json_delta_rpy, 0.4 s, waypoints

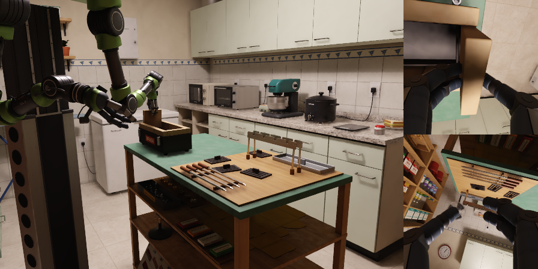R 438 -81 289, 54 59 -60, -84 41 -34, 34, tips 0 -26 146, 12 25 147, -12 25 147. L -64 708 194, -12 16 -98, -85 49 18, 20, tips 0 19 144, 12 -18 146, -12 -18 146. Base. Camera 1105 -836 440, -46 86 -20, 88 47 -2

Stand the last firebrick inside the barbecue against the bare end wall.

{"right": {"position": {"x": 0.0, "y": -0.4, "z": -0.1}, "rotation": {"roll": 0.1, "pitch": 0.0, "yaw": 0.0}, "thumb": {"thumb_x": 0.0, "thumb_y": -0.1, "thumb_z": 0.0}, "index": {"index_x": 0.0, "index_y": 0.1, "index_z": -0.1}, "middle": {"middle_x": 0.0, "middle_y": -0.1, "middle_z": 0.3}}, "left": {"position": {"x": -2.3, "y": -2.1, "z": -14.6}, "rotation": {"roll": 0.9, "pitch": 0.0, "yaw": 0.0}, "grip": 0.04, "thumb": {"thumb_x": 0.0, "thumb_y": -19.1, "thumb_z": -8.0}, "index": {"index_x": 0.0, "index_y": 20.0, "index_z": -9.0}, "middle": {"middle_x": 0.0, "middle_y": 17.0, "middle_z": -7.0}}, "base": {"forward": 0.1, "left": 0.0, "turn_left": 0.0}}
